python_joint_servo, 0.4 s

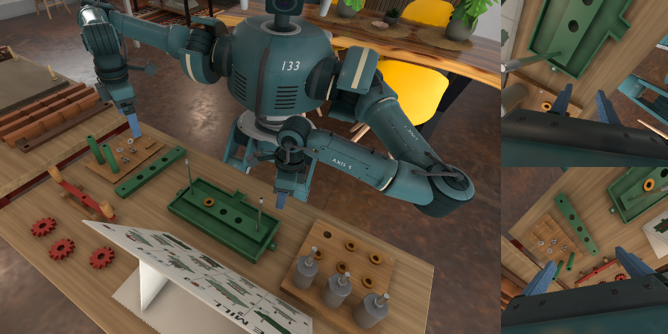R joints 142 78 -124 131 -71 97 -96, 309 -308 1028, 0 0 -100, 54 84 0, 110. L joints 76 43 -80 137 83 -98 14, 291 130 912, 1 0 -100, -98 -19 -1, 44. Torso joints 360. Base. Camera 740 201 1475, -66 -24 -72, -38 92 5
right.servo_j([2.483, 1.357, -2.156, 2.286, -1.232, 1.691, -1.671])
right.gripper.move(0.110)
left.servo_j([1.333, 0.757, -1.391, 2.397, 1.455, -1.709, 0.240])
left.gripper.move(0.044)
torso.move(0.360)
base.move(0.000, 0.000, 0.000)

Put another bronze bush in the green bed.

left.servo_j([1.262, 1.170, -1.381, 2.476, 1.414, -1.609, -0.083])
